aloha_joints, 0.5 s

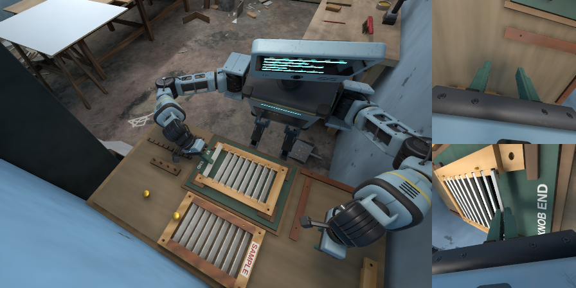R joints 117 65 -78 111 -60 70 44, 475 -210 935, -2 65 -76, -3 -76 -64, 4. L joints 147 31 -106 69 -70 95 -57, 617 243 1006, 1 0 -100, -100 5 -1, 45. Torso joints 331. Base. Camera 811 25 1675, -48 -28 -83, -42 91 -6
[2.558, 0.546, -1.848, 1.212, -1.221, 1.650, -0.996, 0.41, 2.041, 1.133, -1.362, 1.934, -1.045, 1.218, 0.765, 0.03, 0.331, 0.000, 0.000, 0.000]

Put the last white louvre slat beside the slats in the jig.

[2.558, 0.545, -1.848, 1.211, -1.221, 1.650, -0.996, 0.41, 2.031, 1.140, -1.369, 1.972, -1.097, 1.162, 0.800, 0.00, 0.331, 0.000, 0.000, 0.000]
